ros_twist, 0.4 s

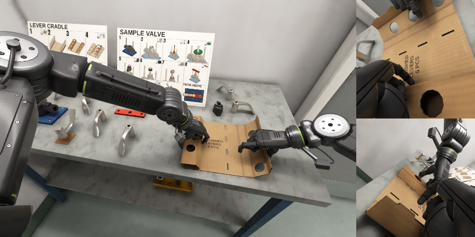R 462 -148 915, 0 34 -94, -1 94 34, 40, tips 12 3 97, 12 75 99, 5 36 62, -8 34 55, -18 33 50. L 483 33 897, -6 11 -99, -51 85 12, 43, tips 13 -1 99, 13 -77 100, 5 -36 62, -9 -34 55, -18 -33 50. Base. Camera 135 15 1348, 71 14 -69, 20 -98 0

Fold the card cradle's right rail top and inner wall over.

right_twist: {linear: {x: 0.000, y: 0.007, z: 0.012}, angular: {x: 0.00, y: 0.00, z: 0.00}}
right_gripper: {position: 0.039}
right_thumb: {thumb_x: 0.000, thumb_y: 0.000, thumb_z: 0.000}
right_index: {index_x: 0.000, index_y: 0.000, index_z: 0.000}
right_middle: {middle_x: 0.000, middle_y: 0.000, middle_z: 0.000}
right_ring: {ring_x: 0.000, ring_y: 0.000, ring_z: 0.000}
right_little: {little_x: 0.000, little_y: 0.000, little_z: 0.000}
left_twist: {linear: {x: 0.000, y: 0.000, z: 0.000}, angular: {x: 0.00, y: 0.00, z: 0.00}}
left_gripper: {position: 0.028}
left_thumb: {thumb_x: 0.001, thumb_y: -0.003, thumb_z: -0.001}
left_index: {index_x: -0.002, index_y: 0.000, index_z: -0.001}
left_middle: {middle_x: 0.000, middle_y: 0.000, middle_z: 0.000}
left_ring: {ring_x: 0.000, ring_y: 0.000, ring_z: 0.000}
left_little: {little_x: 0.000, little_y: 0.000, little_z: 0.000}
cmd_vel: {linear: {x: 0.000, y: 0.000}, angular: {z: 0.000}}
